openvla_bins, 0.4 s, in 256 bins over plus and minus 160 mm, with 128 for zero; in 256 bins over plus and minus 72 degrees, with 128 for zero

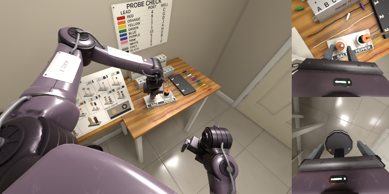R 222 266 548, 0 65 76, 84 41 -36, 110. L 44 -26 788, 2 24 97, 100 4 -3, 43. Base. Head 33 49. Camera 679, 0 -65 -76

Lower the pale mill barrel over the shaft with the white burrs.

128 128 128 128 128 128 255 129 97 86 128 134 135 140 128 128 128 128 128
